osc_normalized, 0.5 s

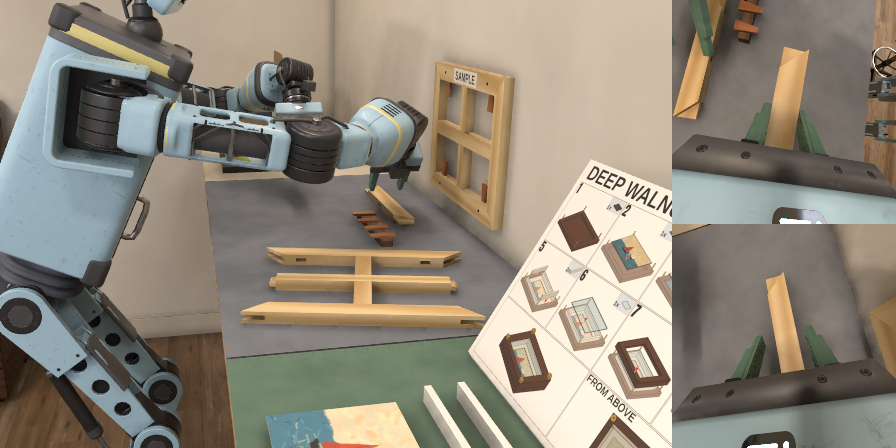R 617 51 57, -1 63 -78, 100 1 0, 55. L 437 149 115, -1 -57 -82, -100 1 0, 35. Base. Camera 194 -1456 459, 19 93 -30, 98 -20 1

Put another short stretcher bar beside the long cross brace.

[0.002, 0.119, -0.167, -0.019, -0.003, 0.015, -0.01, 0.000, 0.000, 0.000, 0.000, 0.000, 0.000, 0.58, 0.000, 0.000, 0.000]
